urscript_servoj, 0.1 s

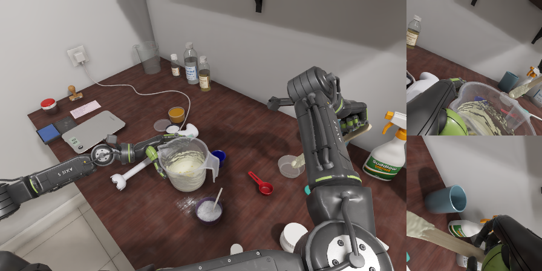R joints 113 83 -100 80 47 -86 20, 401 -706 211, -34 -40 -85, 78 -62 -2, 8, tips 17 31 107, 18 61 108, 7 46 63, -10 43 56, -22 42 51. L joints 56 0 -71 69 -86 22 -153, 477 -267 90, -38 -85 -38, -88 45 -13, 96, tips 15 24 116, 21 -119 116, 4 -118 118, -12 -114 118, -28 -110 97. Torso joints 304. Camera -7 -397 648, 72 6 -69, 1 -100 -8
servoj([1.9743, 1.4547, -1.7426, 1.3967, 0.8189, -1.4952, 0.3553]) # right
rq_move(234) # right
set_thumb([0.017, 0.031, 0.107]) # right
set_index([0.018, 0.061, 0.108]) # right
set_middle([0.007, 0.046, 0.063]) # right
set_ring([-0.010, 0.043, 0.056]) # right
set_little([-0.022, 0.042, 0.051]) # right
servoj([0.9857, 0.0066, -1.2307, 1.2059, -1.4948, 0.3803, -2.6759]) # left
rq_move(0) # left
set_thumb([0.015, 0.024, 0.116]) # left
set_index([0.021, -0.119, 0.116]) # left
set_middle([0.004, -0.118, 0.118]) # left
set_ring([-0.012, -0.114, 0.118]) # left
set_little([-0.028, -0.110, 0.097]) # left
set_torso([0.304])

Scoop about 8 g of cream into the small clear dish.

servoj([2.0344, 1.3369, -1.8812, 1.4048, 0.7493, -1.5879, 0.3917]) # right
rq_move(255) # right
set_thumb([0.018, 0.037, 0.102]) # right
set_index([0.019, 0.055, 0.106]) # right
set_ring([-0.010, 0.043, 0.055]) # right
servoj([0.9887, 0.0076, -1.2321, 1.2087, -1.4969, 0.3796, -2.6708]) # left
set_index([0.021, -0.118, 0.117]) # left
set_torso([0.303])
